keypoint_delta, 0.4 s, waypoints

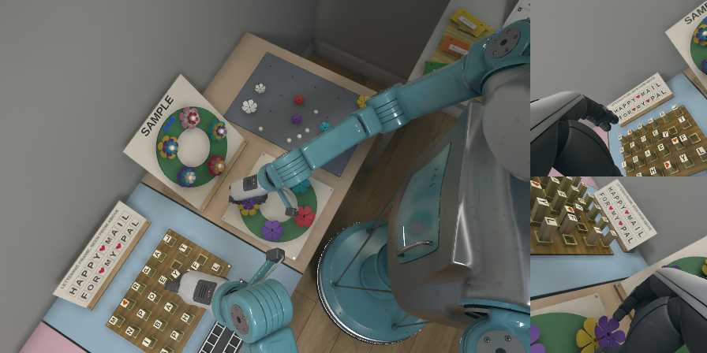R -64 1036 311, 0 100 0, -100 0 0, 23, tips 15 19 124, 15 71 125, 6 43 70. L -116 789 68, 0 100 0, 97 0 -25, 96, tips 15 12 123, 21 -106 124, 4 -106 125. Base. Camera 1092, -2 94 34, 100 2 0

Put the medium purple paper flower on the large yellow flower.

R499505500496501500505501500t500502500i500499500m500500500 L500500500
